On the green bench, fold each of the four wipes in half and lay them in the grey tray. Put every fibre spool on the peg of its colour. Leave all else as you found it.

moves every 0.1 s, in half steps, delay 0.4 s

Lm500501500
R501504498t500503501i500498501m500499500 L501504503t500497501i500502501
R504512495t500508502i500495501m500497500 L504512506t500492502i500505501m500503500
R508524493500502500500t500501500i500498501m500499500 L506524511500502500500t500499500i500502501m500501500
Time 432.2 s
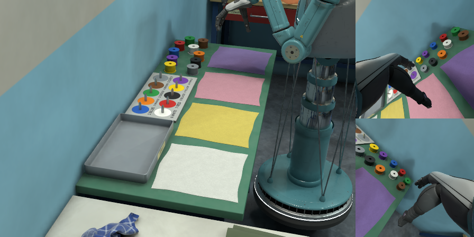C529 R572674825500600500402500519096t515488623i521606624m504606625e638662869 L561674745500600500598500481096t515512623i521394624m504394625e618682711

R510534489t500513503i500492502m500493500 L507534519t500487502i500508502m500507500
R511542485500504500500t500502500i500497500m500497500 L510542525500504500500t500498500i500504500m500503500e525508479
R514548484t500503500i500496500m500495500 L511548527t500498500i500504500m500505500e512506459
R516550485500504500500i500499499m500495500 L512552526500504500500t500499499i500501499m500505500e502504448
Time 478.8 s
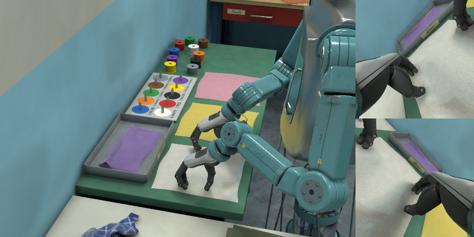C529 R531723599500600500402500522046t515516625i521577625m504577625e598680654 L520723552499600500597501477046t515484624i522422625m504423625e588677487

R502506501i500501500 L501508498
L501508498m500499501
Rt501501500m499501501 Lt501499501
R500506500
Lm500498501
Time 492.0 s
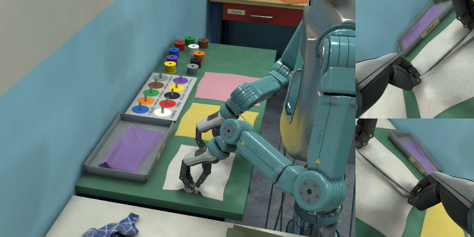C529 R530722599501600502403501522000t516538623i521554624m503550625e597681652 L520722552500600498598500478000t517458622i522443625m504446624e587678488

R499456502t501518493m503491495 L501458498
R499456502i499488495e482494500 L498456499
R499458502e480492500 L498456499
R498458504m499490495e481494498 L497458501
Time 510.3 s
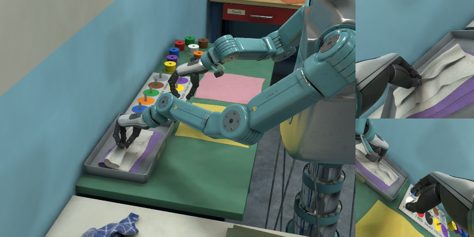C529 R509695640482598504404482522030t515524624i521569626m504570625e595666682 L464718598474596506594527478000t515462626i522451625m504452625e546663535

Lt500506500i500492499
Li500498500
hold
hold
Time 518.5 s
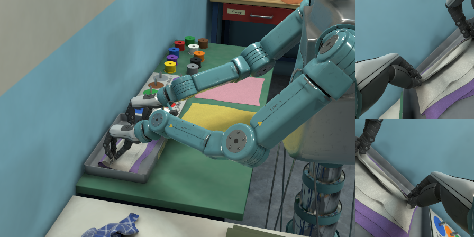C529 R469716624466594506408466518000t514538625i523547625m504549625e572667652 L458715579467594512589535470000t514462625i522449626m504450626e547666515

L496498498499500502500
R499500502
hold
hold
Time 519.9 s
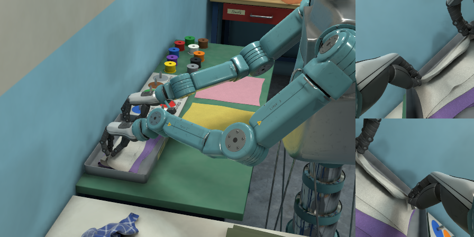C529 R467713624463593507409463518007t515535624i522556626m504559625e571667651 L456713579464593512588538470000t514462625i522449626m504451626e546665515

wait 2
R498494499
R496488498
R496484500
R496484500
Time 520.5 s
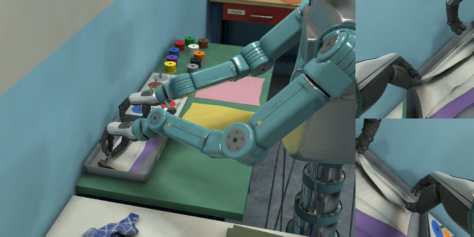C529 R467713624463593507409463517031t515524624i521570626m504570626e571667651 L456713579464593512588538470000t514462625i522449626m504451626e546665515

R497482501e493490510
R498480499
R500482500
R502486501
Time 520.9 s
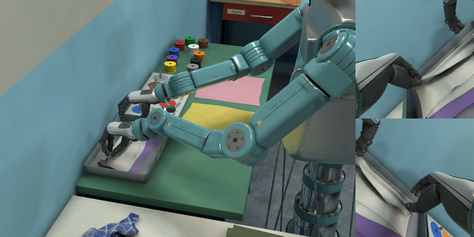C529 R467711624463593507409463517031t515524624i521570626m504570626e571666652 L456713579464593512588538470000t514462625i522449626m504451626e546665515

hold
hold
hold
R504504497501498498500t500501501i500499500m500499500
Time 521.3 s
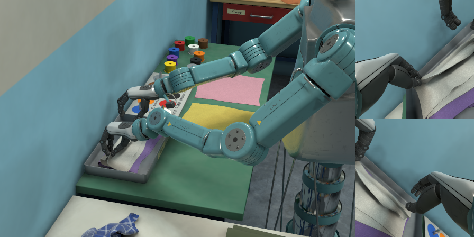C529 R466707624463593507409463517031t515524624i521570626m504570626e570665653 L456713579464593512588538470000t514462625i522449626m504451626e546665515

R508510493500498496500t500502501i500497500m500497500
R513516491499496493500t501504499i500496499m500497499
R515520487499496493500t500504500i500497500m500497500
R517520488498496490500t500505499i500498499m500499499
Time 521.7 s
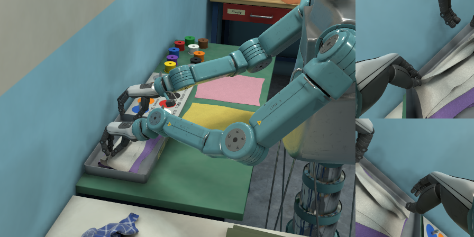C529 R466706624463593507409463517031t515524624i521570626m504570626e570665654 L456713579464593512588538470000t514462625i522449626m504451626e546665515

R516520485498496490500t500508498i500496499m500498499
R512522488499496493500t500501500i500499500m500499500
R511526490500496496500t501504499i500497500m500498500
R507528494t501509497i500494498m500496499
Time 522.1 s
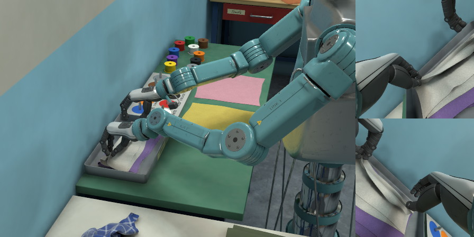C529 R469710622468594505407467515023t515528624i521566625m504566625e570665654 L456713579464593512588538470000t514462625i522449626m504451626e546665515

R504530497t500497501i500501501m500500501
R504524497m500501501
R503518499i500504501
R500510500
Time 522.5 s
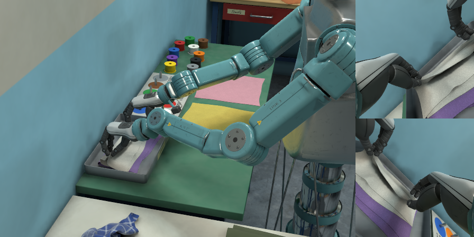C529 R472715619472596504405472513015t516533623i521562625m504564625e571666653 L456713579464593512588538470000t514462625i522449626m504451626e546665515

hold
hold
hold
R497500501t500506500i500496500m500495500
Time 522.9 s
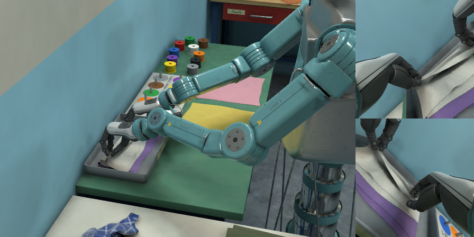C529 R473720619472596504405472513019t515530624i521564625m504564625e572667651 L456713579464593512588538470000t514462625i522450626m504450626e546665515

R496500500
R493498501t500506500i500496500m500495500
R493498501t500505500i500496500m500495500
R495500502t500505500i500496500m500495500
R496502500t500505500i500495500m500495500
Rt500505500i500495500m500494500
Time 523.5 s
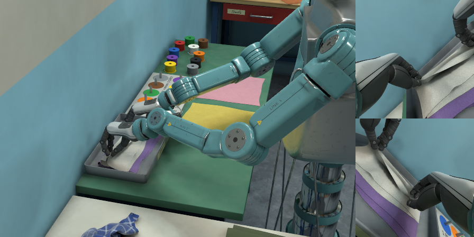C529 R472720619472596504405472513013t515533625i521562625m504561625e571667651 L456713579464593512588538470000t514462625i522450626m504450626e546665515

R497500501t500506500i500495500m500494500
Rt500506500i500495500m500494500
Rt500506499i500494499m500494499
Ri500493499
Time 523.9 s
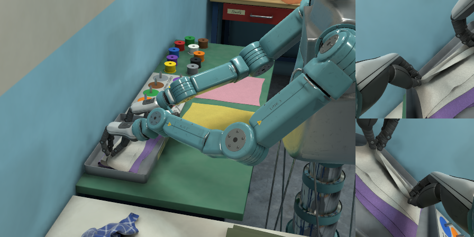C529 R471720619472596504405472513002t515539625i521557625m504555626e571666650 L456713579464593512588538470000t514462625i522450626m504450626e546665515

Rt500509497m500495498
Rt501514496i499491497m500494497
Rt501518494i498489496m501493496
Rt502517494
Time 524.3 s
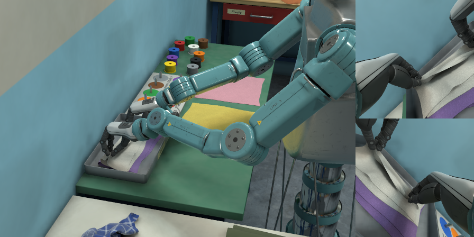C529 R471719619472596504405472512000t515541626i521553626m504550627e570666650 L456713579464593512588538470000t514462625i522450626m504450626e546665515

R500502500
R499498502
R497494501499500502500
R495488502
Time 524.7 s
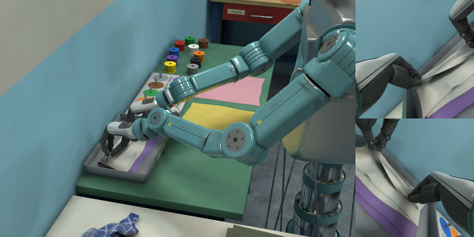C529 R471719619472596504405472513000t514544625i521550626m504547625e570666650 L456713579464593512588538470000t514462625i522450626m504450626e546665516

R495486502500500504500
R492486503502500505500
R492488503502500505500
R490490502499500506500
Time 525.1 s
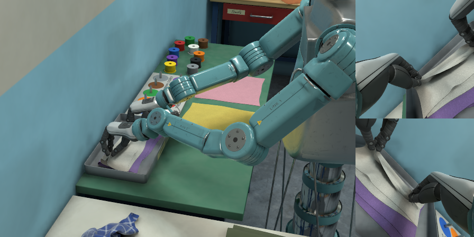C529 R470719619472596504405472513000t514544625i520551626m505547625e570666650 L456713579464593512588538470000t514462625i522450626m504450626e546665516

R492490503499500506500
R491492505502500505500
R492492503502500505500t501500500i501499500m499503500
R493494501500500504500t501499500
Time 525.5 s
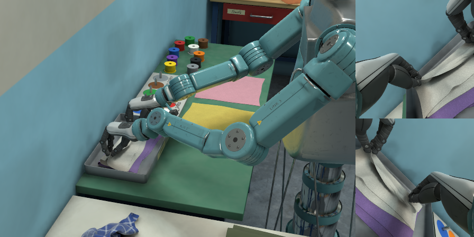C529 R469716620469595504406468512000t514544625i520551626m505547625e570666651 L456713579464593512588538470000t513462625i522450626m504450626e546665515

R495494502t501500499
hold
Ri500499499m500501500
Ri500498499
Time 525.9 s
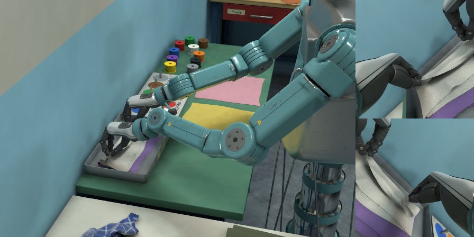C529 R467714621465593505407465512000t514544625i521551626m504548625e570666651 L456713579464593512588538470000t513462625i522450626m504450626e546665515

Rt501503499
Rt501504499i499497499m500499500
hold
Rt501503499
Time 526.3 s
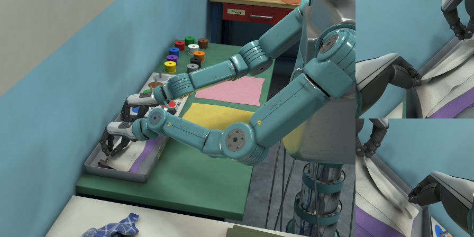C529 R466713621464593505408464512000t514542625i522551626m504550625e570666651 L456713579464593512588538470000t513462625i522450626m504450626e546665515

Rt501502499i500498499
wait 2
Rt501503498i500497499
hold
Rt501504499
hold
R501500498
R504500495499502497500
R509500491499502493500t500502499i500499500m500501500
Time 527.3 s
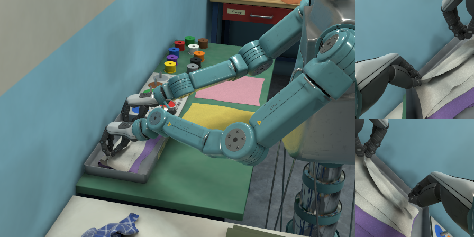C529 R466713621464593505408464512000t514542624i522551625m504549625e570666651 L456713579464593512588538470000t513462625i522450626m504450626e546665515

R513498486498500490500t500498500i500502500m500504500
R514498484499500488500t500494500i500505500m500506500
R516498485499502488500t500491500i500510500m500509500
R517498484499502488500t501495500i500505500m500505500e494494499
R517498484498502486500t501494500i499506500m500506500e492494498
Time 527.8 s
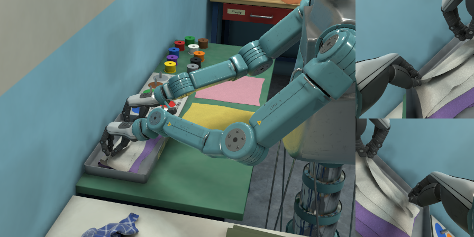C529 R468713620467594504407467513000t514543624i522552626m504550625e570666650 L456713579464593512588538470000t513462625i522450626m504450626e546665515

R516500485497502488500t500495500m500504500e493496497
R514508484499500488500i500504500m500504500e496500494
R511516490499500493500t500498500i500502500e500502491
R507524494500500496500
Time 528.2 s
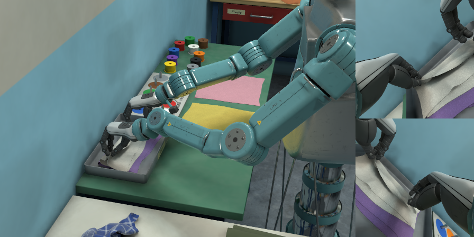C529 R471713616475597504404475515008t515535624i522559626m504558625e569665650 L456713579464593512588538470000t513462625i522450626m504450626e546665515

R504526500
R504524500
R503516499
hold
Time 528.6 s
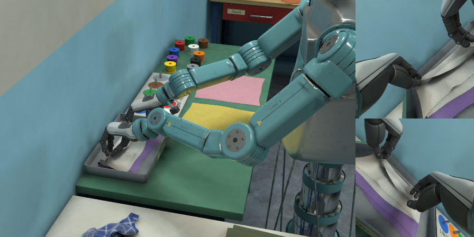C529 R474715614482598503403482515017t515531624i521563626m504562625e568665649 L456713579464593512588538470000t513462625i522450626m504450626e546665515

hold
hold
R500502500
R500506500
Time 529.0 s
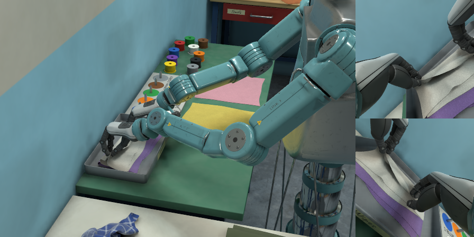C529 R475720614483598503403482515017t515531624i521563626m504563625e569666647 L456713579464593512588538470000t513462625i522450626m504450626e546665515

R500508500
R500508500
R500508500
Ri500499500
hold
R499504502
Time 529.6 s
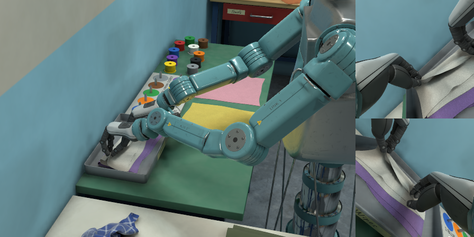C529 R475720614483598503403482515017t515531624i521563626m504563625e569666647 L456713579464593512588538470000t514462625i522450626m504450626e546665515

Rt501499501
R499506502
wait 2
R499508502499500493500t502500500
R496508503499500488500t502497500i499502499m500503500
R495508502499500488500
R495506502500500491500t502496500i500503499
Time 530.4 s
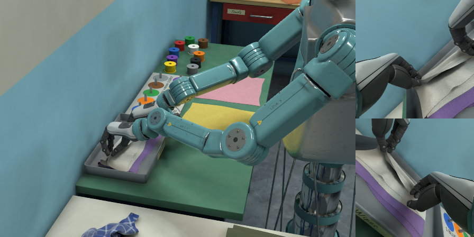C529 R475721613482598503403482515017t514531624i521563626m504563625e569666647 L456713579464593512588538470000t514462625i522450626m504450626e546665515

R495506502498502495500t502494500i500505500m501504500
R496506500499502497500t502494501i500505501
R496506500499500497500t502493501i500506501m500505500
R496506500t502492501i500506501m500506501
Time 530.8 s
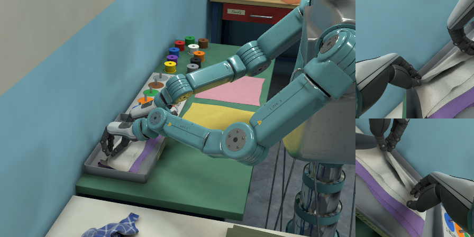C529 R474721614488599502402488515020t515529624i521564625m504564625e567664646 L456713579464593512588538470000t514462625i522450626m504450626e546665515

R495506502499500497500t502491501i500506500m500507501
R496506500
R496506500499500497500t502490500i501505500m500506500
R497506501t502491500i501505500m500505500
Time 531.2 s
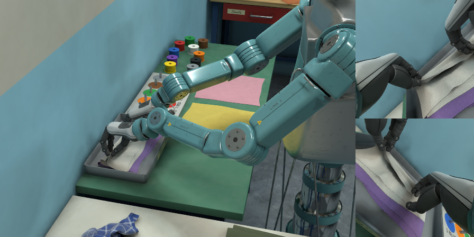C529 R473721614491600501402491515028t515526624i521570625m504568625e565662644 L456713579464593512588538470000t513462625i522450626m504450626e546665515

R497506501501500498500t502489500i501506500m500507500
R496506500t502489500i500506500m499507500
R496506500499502497500t502489500i500505500m499508501
R496506503t501491500m500506501
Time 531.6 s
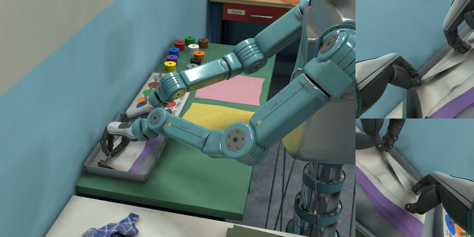C529 R472721614493600501401493515039t515520624i521575625m504574625e564661643 L456713579464593512588538470000t513462625i522450626m504450626e546665515

Rt500498500i500502500m500504501
R500506500t499509500i500496500m500499500
R500506500t499515499i499492500m500496500
Rt500517498i499490499m500495499
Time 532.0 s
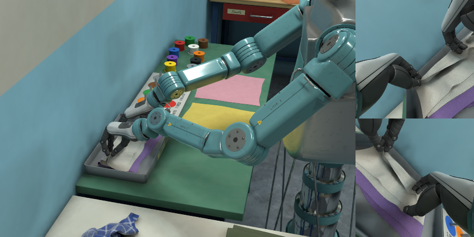C529 R471721614494600501401494516053t516512624i521581625m504579625e562660642 L456713579464593512588538470000t513462625i522450626m504450626e546665515

Rt500513498i500492499m500495499
Rt500506500m500496500
Rt500501500i500499500
Rm500497501
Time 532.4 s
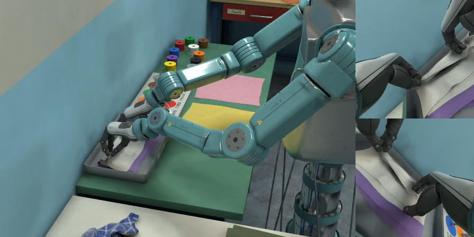C529 R471721614494600501401494516048t516516624i521578625m504580625e562660642 L456713579464593512588538470000t514462625i522450626m504450626e546665515

Rt499499501
Rt499498501
R502500501502498496500t499496501i500502501m500501500
R503500499501498494500t499495501
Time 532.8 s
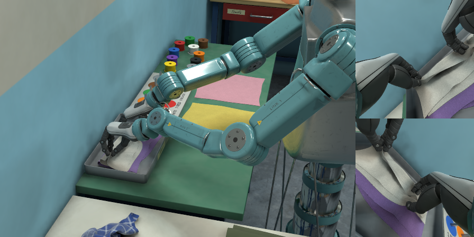C529 R471721614494600501401494516031t516527623i521571624m504574624e562660642 L456713579464593512588538470000t513462625i522450626m504450626e546665515

R498500499t499492500i500505500m500504500
R495500502t500496500i500501500m500500501
R493500501t500497500
R493500501t500503500i500498500m500498500
